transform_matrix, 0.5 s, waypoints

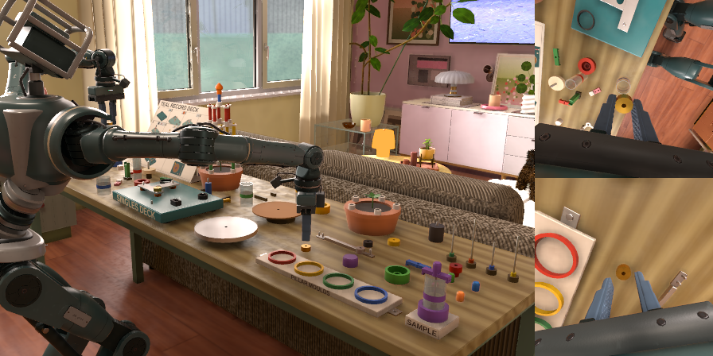R 463 -586 47, 0 0 -100, 78 63 0, 33. L 341 210 262, 0 0 -100, -100 -9 0, 25. Base. Camera -544 -1476 562, 67 69 -26, 72 -70 0
right matrix: -0.627 0.779 -0.001 0.463 0.779 0.627 -0.003 -0.586 -0.001 -0.003 -1.000 0.047; gripper: 0.033
left matrix: 0.094 -0.996 0.003 0.341 -0.996 -0.094 -0.003 0.210 0.004 -0.003 -1.000 0.262; gripper: 0.025
base: 0.000 0.000 0.000

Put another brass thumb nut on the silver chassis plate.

right matrix: -0.626 0.780 -0.002 0.462 0.780 0.626 -0.003 -0.587 -0.001 -0.004 -1.000 0.016; gripper: 0.046
left matrix: 0.094 -0.996 0.003 0.341 -0.996 -0.094 -0.003 0.210 0.003 -0.003 -1.000 0.262; gripper: 0.022
